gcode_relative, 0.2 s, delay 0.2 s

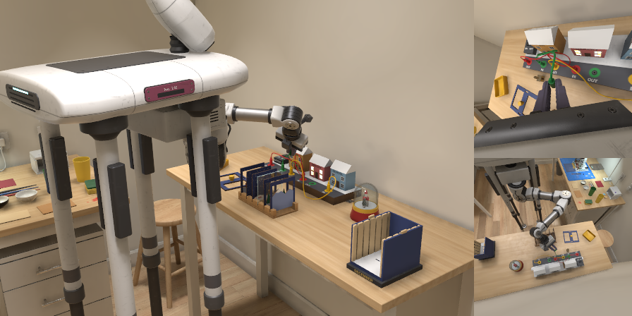R 736 113 159, 48 45 -76, 30 -89 -34, 11. Base. Camera -664 -1158 787, 63 71 -33, 74 -67 -3

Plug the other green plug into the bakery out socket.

G91 G1 X5.3 Y-23.2 Z-24.7 A-4.7 B-5.9 C6.5 S0.0
